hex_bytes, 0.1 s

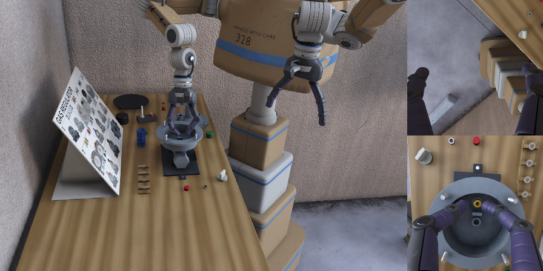R -38 582 1040, 4 95 -30, -98 -1 -18, 17, tips 0 -17 146, 0 17 146. L 256 394 840, 0 100 0, -78 0 62, 126, tips 0 75 146, 0 -74 147. Base. Camera 714, 3 49 87, 100 -5 0

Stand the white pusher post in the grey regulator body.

7E58067807DE7FD86CC39800800800800800800800800800800800800000800800800800800800800800800
